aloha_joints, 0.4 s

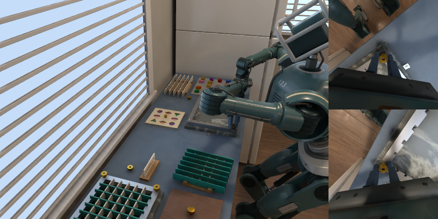R joints 80 82 -86 140 -95 87 101, 289 -292 54, 0 0 -100, 70 72 0, 24. L joints 98 12 -101 120 92 -78 -122, 288 -14 55, 0 0 -100, 76 65 0, 23. Torso joints 290. Base. Camera 234 1137 799, 28 -81 -51, -95 -32 -1
[1.712, 0.204, -1.763, 2.092, 1.608, -1.360, -2.131, 0.21, 1.401, 1.439, -1.493, 2.436, -1.651, 1.526, 1.768, 0.22, 0.290, 0.000, 0.000, 0.000]

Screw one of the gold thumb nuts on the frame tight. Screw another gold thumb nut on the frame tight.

[1.712, 0.203, -1.763, 2.091, 1.608, -1.361, -2.144, 0.32, 1.401, 1.443, -1.493, 2.436, -1.651, 1.525, 1.764, 0.32, 0.290, 0.000, 0.000, 0.000]
